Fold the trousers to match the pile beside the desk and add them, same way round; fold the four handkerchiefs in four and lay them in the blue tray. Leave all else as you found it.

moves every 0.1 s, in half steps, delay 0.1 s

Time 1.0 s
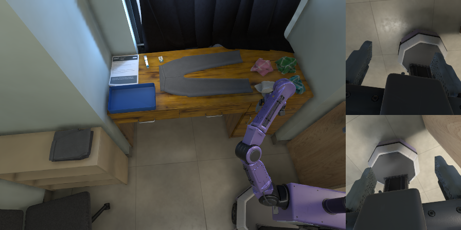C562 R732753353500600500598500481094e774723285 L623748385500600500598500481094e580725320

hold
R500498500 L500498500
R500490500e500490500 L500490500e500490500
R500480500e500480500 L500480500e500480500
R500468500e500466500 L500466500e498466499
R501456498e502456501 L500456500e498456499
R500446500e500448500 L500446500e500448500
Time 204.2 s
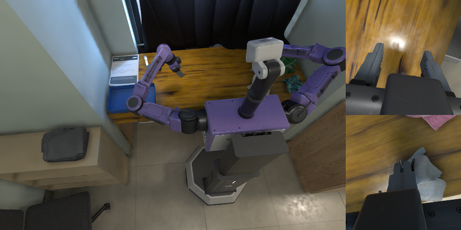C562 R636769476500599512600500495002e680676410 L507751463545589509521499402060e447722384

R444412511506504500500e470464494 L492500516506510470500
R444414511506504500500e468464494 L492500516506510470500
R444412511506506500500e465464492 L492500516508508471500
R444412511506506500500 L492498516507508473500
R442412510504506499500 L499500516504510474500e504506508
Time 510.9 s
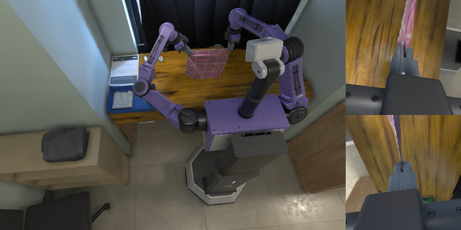C562 R581723480503600501492500600002e615654404 L522723475560580504507500400002e457710401

hold
hold
hold
hold
hold
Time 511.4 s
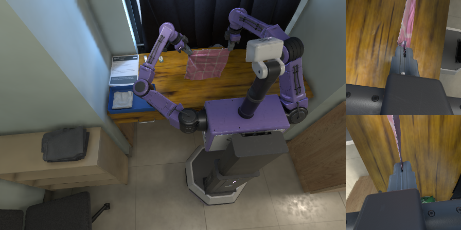C562 R581723480503600501492499600002e615655404 L522723475560580504507500400002e457710401

hold
hold
hold
hold
hold
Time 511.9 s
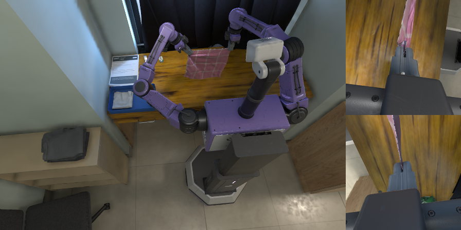C562 R581723480503600501492499600002e615655404 L522723475560580504507500400002e457710401

hold
hold
hold
hold
hold
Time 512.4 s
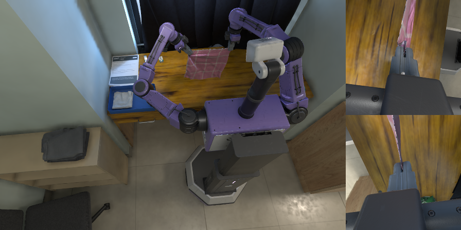C562 R581723480503600501492499600002e615655404 L522723475560580504507500400002e457710401

hold
hold
hold
hold
hold
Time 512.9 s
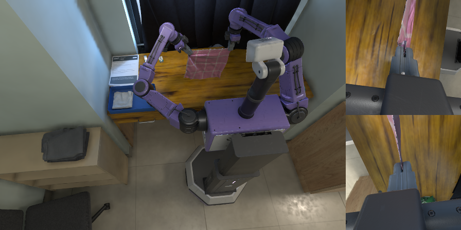C562 R581723480503600501492499600002e615655404 L522723475560580504507500400002e457710401

hold
R509488499500500500500 L504510501499498496500
R509472499 L518518502500498487500
R509460497499500502500 L529526501502498482500
R509456497499500502500 L534526501503500480500
R508456496499500504500 L538528500501500477500e496536492
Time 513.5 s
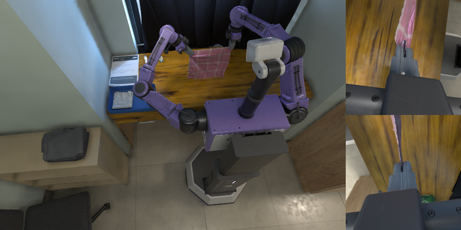C562 R582718480502600501492499600002e617653404 L525726475566575505508500400002e456714400

R504454495499500504500 L542530501501500477500e499538496
R502454494498500506500 L542532501501500477500e500542494
R499454496 L544530500502500475500
R499454496501500504500 L546530501502500475500
R496456494501500504500 L548528501502500475500
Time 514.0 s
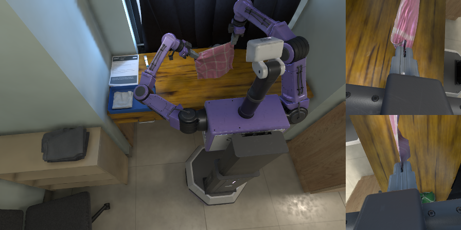C562 R583709479500600500492500600002e619652403 L534732476578563506508500400002e456722399

R493456496501500504500 L551528500502500475500
R493456496499500504500 L551526500502500475500
R491458495498500506500 L552524501502500475500
R491462495 L552522502501500477500
R489464494499500504500 L554520501501500477500e518542504
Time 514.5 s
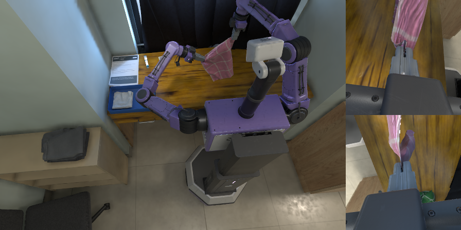C562 R582700478497600500492500600002e620652402 L544738476587549507508500400002e457728399

R489464494499500504500 L554520501501498477500
R489464494501500504500 L552520501502498475500
R491464495501500504500 L552518501502500475500
R493464496501500504500 L551518500501500477500
R495466496 L548518501501500479528
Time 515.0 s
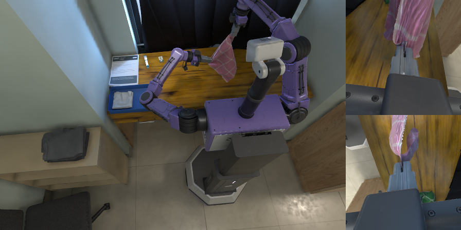C562 R579693477494600500492500600002e620652403 L556741476595530508508500400002e463738401

R497474497499500504500 L534518501501500485500
hold
hold
hold
R500500500
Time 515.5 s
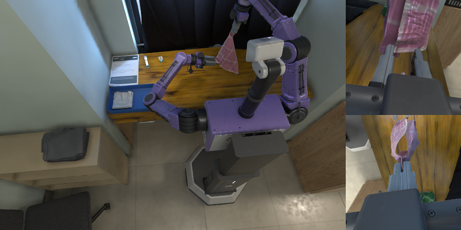C562 R578689476492600499492500600002e620652404 L562744477597522508508500400030e465742401

L496500499499500502506
L472502497
L445504494501500504500
L424506494e463478471
L416508493501500504500e462478468
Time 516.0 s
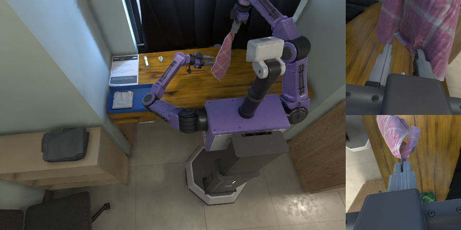C562 R579689476492600499492500600002e620652404 L556744476597523508509500400036e461740398

L414508493
L420508494499500504500
L444504496
L472502497
hold
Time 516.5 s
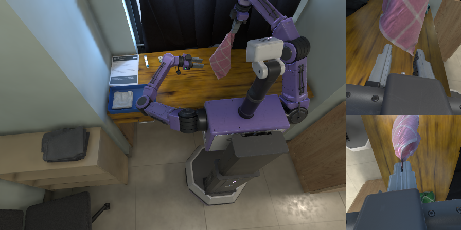C562 R578689476492600499492500600002e620653404 L541746475596526509509500400036e456737393

hold
hold
hold
hold
hold
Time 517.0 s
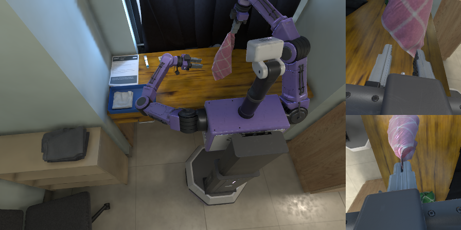C562 R578689476492600499492500600002e620653404 L540746475596526508509500400036e455736392

hold
hold
hold
hold
hold
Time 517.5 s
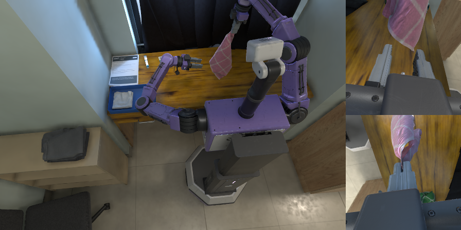C562 R578689476492600499492500600002e620653404 L540746475596526508509500400036e455736392

hold
hold
hold
hold
hold
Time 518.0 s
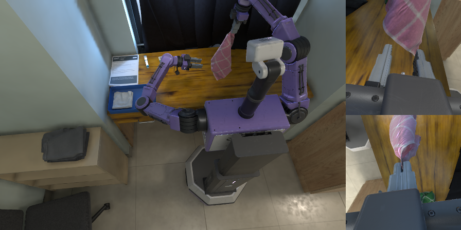C562 R578689476492600499492500600002e620653404 L540746475596526508509500400036e455736392

hold
hold
hold
hold
hold
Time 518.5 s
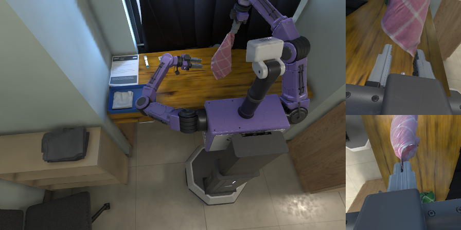C562 R578689476492600499492500600002e620653404 L540746475596526508509500400036e455736392

hold
hold
hold
hold
hold
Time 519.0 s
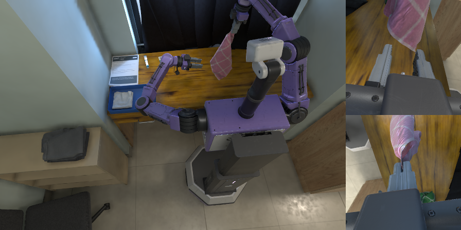C562 R578689476492600499492500600002e620653404 L540746475596526508509500400036e455736392

hold
hold
hold
hold
hold
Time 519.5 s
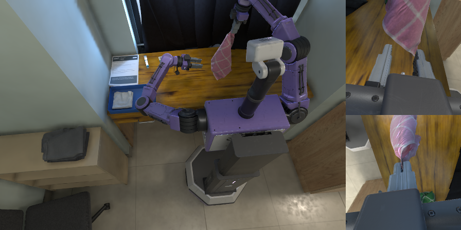C562 R578689476492600499492500600002e620653404 L540746475596526508509500400036e455736392

hold
hold
hold
hold
hold
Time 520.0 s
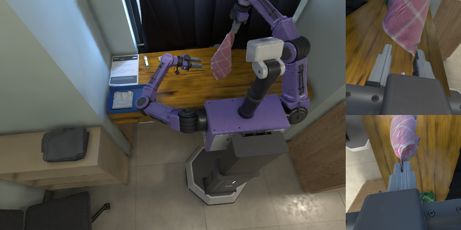C562 R578689476492600499492500600002e620653404 L540746475596526508509500400036e455736392

hold
hold
hold
hold
hold
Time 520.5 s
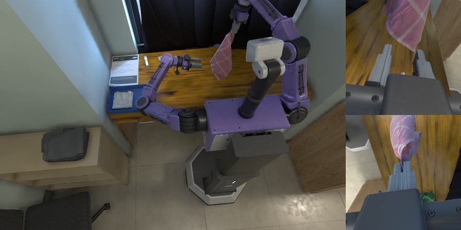C562 R578689476492600499492500600002e620653404 L540746475596526508509500400036e455736392

hold
hold
hold
hold
hold
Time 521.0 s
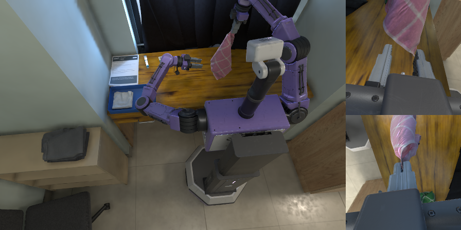C562 R578689476492600499492500600002e620653404 L540746475596526508509500400036e455736392

hold
hold
hold
hold
hold
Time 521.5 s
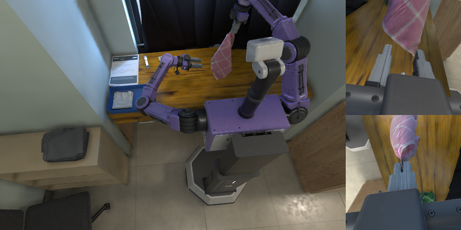C562 R578689476492600499492500600002e620653404 L540746475596526508509500400036e455736392

hold
hold
hold
hold
hold
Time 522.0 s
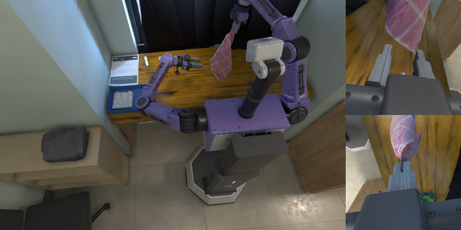C562 R578689476492600499492500600002e620653404 L540746475596526508509500400036e455736392

hold
hold
R500500500504490493500 L496500501
R503502499509480486500 L494500500499500502500
R503502499513472481500 L490500499
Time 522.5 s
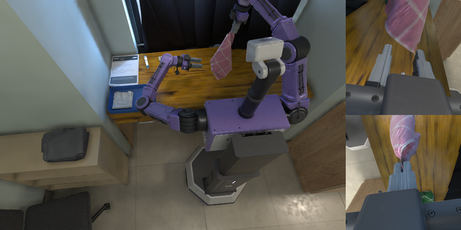C562 R579689476495600501487499599002e619652403 L539746475596526508509500400036e455736392

R503502499514470477500 L490500499501500504500
R504500499514470477500e490490484 L490502499
R504502501514470477500 L492502499
R504500501514470477500e503490486 L492502499499500502500
R504502501514468477500 L492502497499500504500
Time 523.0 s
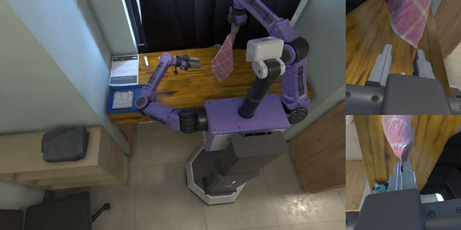C562 R579689476509599510467493594002e617651400 L538746474596528508509500400036e455735392

R502500501515468480500e511490487 L491500497
R504500501513468479500 L490500499501500504500
R502498501515470480500 L490500499
R504500501514470477500e509490486 L490500499
R501500503514470477500 L490500499499502502500
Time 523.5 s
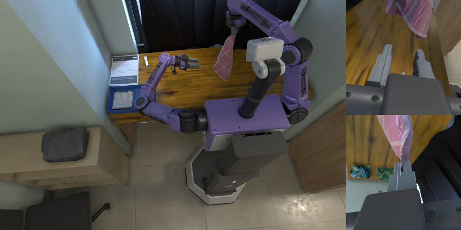C562 R580689477521595524445491583002e618649397 L535746474595530508509500400036e454734391

R501498503514468477500e516490490 L490500499499502504500
R501498503513468479500 L492500499
R500500500513468479500 L492502499499500504500
R500500500513470479500e515490486 L492502499
R499498502514470477500e521492492 L490502499501500503500
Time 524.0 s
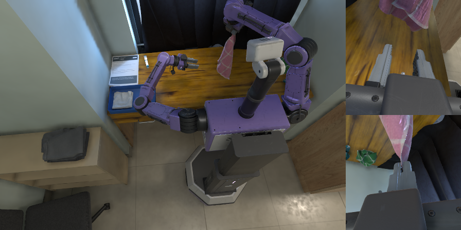C562 R580690477528588539426494567002e621647394 L533747474594532507508500400036e454734391

R499498502514470477500 L490500499501500503500
R499498502513470479500e526494498 L490500499501500504500
R500498500509480486500
R500498500
R500500500503496499500
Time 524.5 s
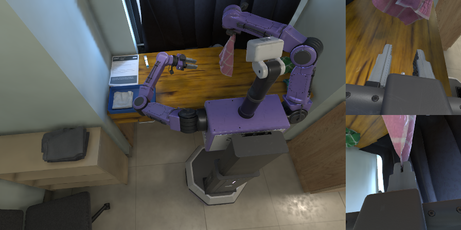C562 R580689477531579553414500551002e625645393 L532747474594534507508500400036e453733390

hold
hold
hold
hold
hold
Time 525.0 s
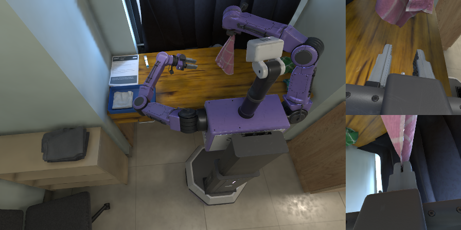C562 R580689477531579553414499551002e626645392 L531747474594534508508500400036e453733390

hold
hold
hold
hold
hold
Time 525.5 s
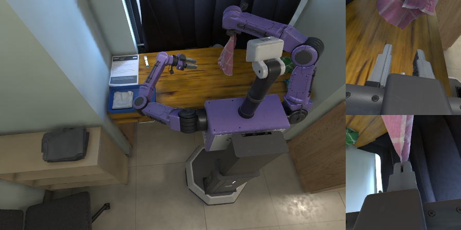C562 R580689477531579553414499551002e626645392 L531747474594534508508500400036e453733390

hold
hold
hold
hold
hold
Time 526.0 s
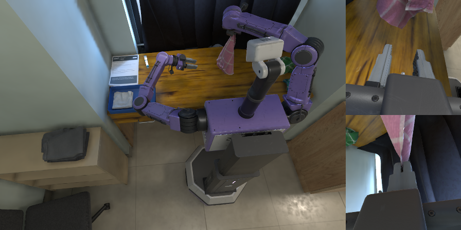C562 R580689477531579553414499551002e626645392 L531747474594534508508500400036e453733390

hold
hold
hold
hold
hold
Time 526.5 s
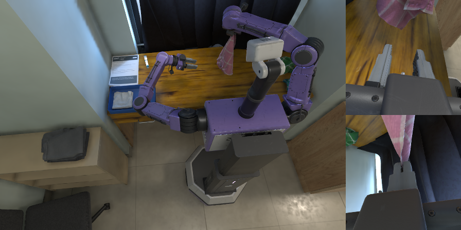C562 R580689477531579553414499551002e626645392 L531747474594534508508500400036e453733390

hold
hold
hold
hold
hold
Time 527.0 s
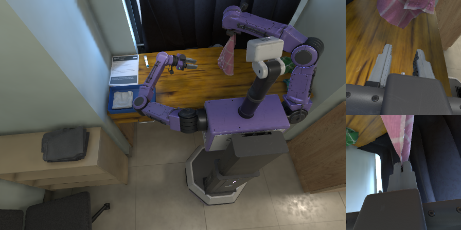C562 R580689477531579553414499551002e626645392 L531747474594534508508500400036e453733390

hold
hold
hold
hold
hold
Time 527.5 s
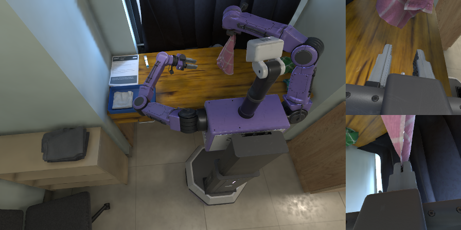C562 R580689477531579553414499551002e626645392 L531747474594534508508500400036e453733390

hold
hold
hold
hold
hold
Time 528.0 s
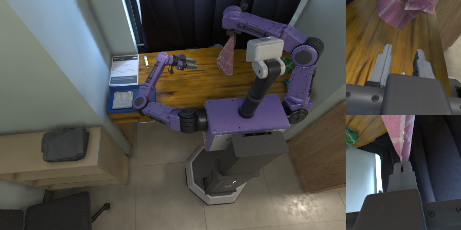C562 R580689477531579553414499551002e626645392 L531747474594534508508500400036e453733390

hold
hold
hold
hold
hold
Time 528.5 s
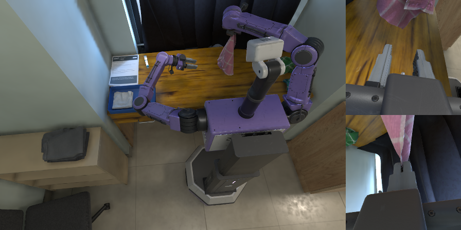C562 R580689477531579553414499551002e626645392 L531747474594534508508500400036e453733390

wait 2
R499500502500490500500e521504513 L506500500501500498496
R498500506500480500500e541506522 L511500499499500496500
R497500508500472500500 L515502499500500494500
R499500508500470500500 L518500497500500494500
R497498508500470500500 L518502497500500494500
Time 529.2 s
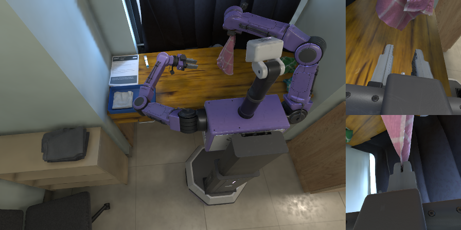C562 R580689478525579556409500541002e633646395 L533747474594532508508500400032e453734390

R494500504500468500500 L516500497500500494500
R494500506500468500500 L516500497500500494500
R496500507500468500500 L518500497502500494500
R497500508500470500500 L520500498502500494500
R496498505500470500500 L517502499500500494500
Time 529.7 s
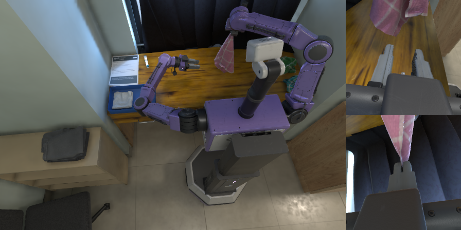C562 R578689480512579561402500519002e641647398 L537747473596528508508500400032e454735391

R496500505500470500500e542514518 L515502499500500494500
R496500505500470500500 L515502499500500494500
R496500505500470500500 L515500499
R496500505500468500500 L518500497499500496500
R496500505500468500500 L518500497500500494500
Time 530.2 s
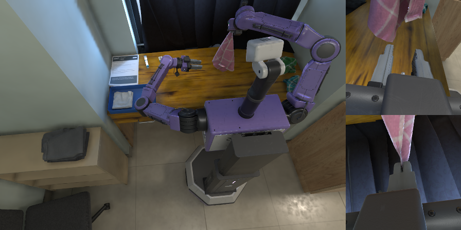C562 R578689481498579562400500497002e649650401 L540747473597524508508500400032e455737391

R494500504500468500500 L518500497500500494500
R496500505500470500500 L515500499500500494500
R495500503500470500500 L515502499500500494500
R497500503500470500500 L515502499500500494500
R497498503500472500500 L515500499502500494500
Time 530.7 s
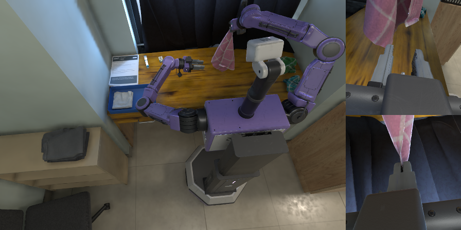C562 R577689482486579560403500476002e655653404 L543747473598520508508500400032e456738392

R497498503500480500500 L511498499501500496500
hold
hold
hold
hold
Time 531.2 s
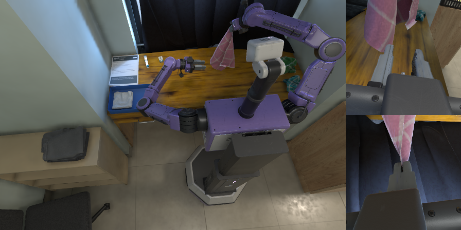C562 R576689482478579557407500464002e658656406 L545747473598517508508500400032e457739392

hold
hold
hold
hold
hold
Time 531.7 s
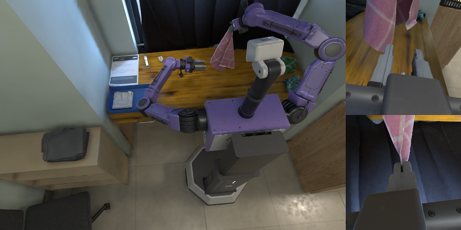C562 R576689482478579557407500464002e658656406 L545747473598517508508500400032e457739392

hold
hold
hold
hold
hold
